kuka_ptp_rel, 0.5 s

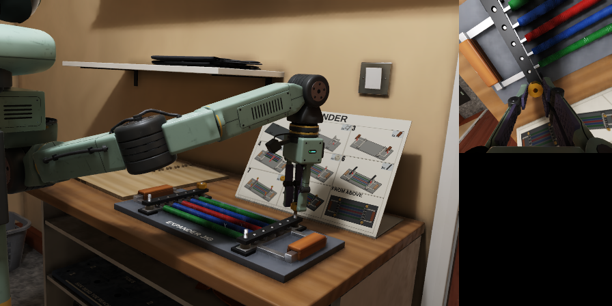R joints 84 104 -78 64 -82 107 -169, 611 -479 84, 0 0 -100, 47 88 0, 25. Torso joints 557. Base. Camera -174 -944 354, 75 64 -19, 66 -75 5

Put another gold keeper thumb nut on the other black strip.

PTP_REL {A1 0.42, A2 -0.24, A3 -0.07, A4 0.10, A5 -0.13, A6 -0.16, A7 -0.38}
GRIP(15.7)
